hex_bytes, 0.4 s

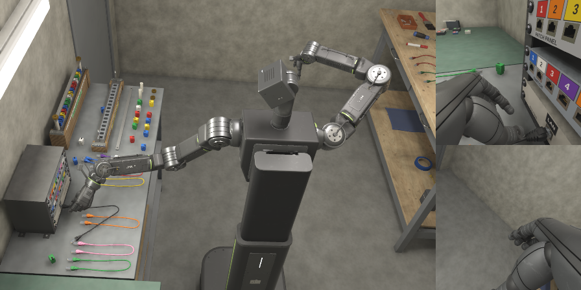R 465 1234 1715, 0 100 0, -2 0 100, 81, tips 13 -10 103, 18 89 104, 3 90 105, -11 90 102, -24 88 86. L -466 1530 1107, -65 75 -9, -6 7 100, 11, tips 13 -23 105, 13 -55 105, 6 -37 56, -8 -35 50, -18 -33 46. Base. Camera 1588, 6 71 70, 100 -8 0

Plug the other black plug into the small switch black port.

8068007FF8008008000008008008008008008008008008008008008008008008006CC62C7A3A117FF52CDCD80080080080080080080180984080181483180C80380C800800800
